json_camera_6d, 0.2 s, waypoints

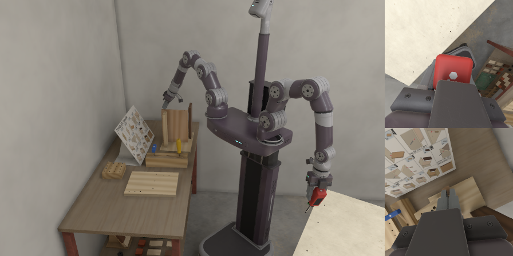R -198 -154 2172, -42 68 60, 38 -47 80, 6. L 546 305 1348, 0 89 45, -100 1 -1, 46. Base. Camera 1908, 0 -89 -45
{"right": {"position": [-0.198, -0.154, 2.172], "rotation": [-0.824, -0.563, 0.058, 0.377, -0.470, 0.798], "gripper": 0.006}, "left": {"position": [0.546, 0.305, 1.348], "rotation": [0.016, 0.447, -0.894, -1.000, 0.008, -0.014], "gripper": 0.046}, "base": [0.000, 0.000, 0.000]}

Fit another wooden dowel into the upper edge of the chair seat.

{"right": {"position": [-0.200, -0.147, 2.176], "rotation": [-0.826, -0.560, 0.061, 0.377, -0.469, 0.798], "gripper": 0.000}, "left": {"position": [0.545, 0.304, 1.348], "rotation": [0.016, 0.445, -0.895, -1.000, 0.010, -0.013], "gripper": 0.036}, "base": [0.000, 0.001, -0.001]}
